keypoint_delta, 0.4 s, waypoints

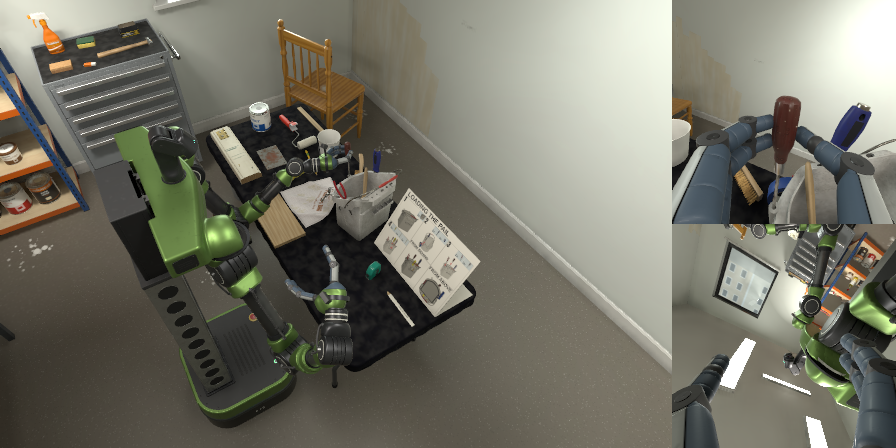R -80 1022 699, -55 -5 83, -71 55 -43, 122, tips 0 -70 145, 12 69 147, -12 69 146. L 39 1265 1459, 73 7 68, 68 -18 -71, 20, tips 0 19 145, 12 -18 145, -12 -17 145. Base. Camera 1565, 0 77 64, 100 1 0

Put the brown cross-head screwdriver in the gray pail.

R500500500497503498503498502i500500500m500500500 L501513498489503511510497489t500482493i500514494m500512496 B500500500
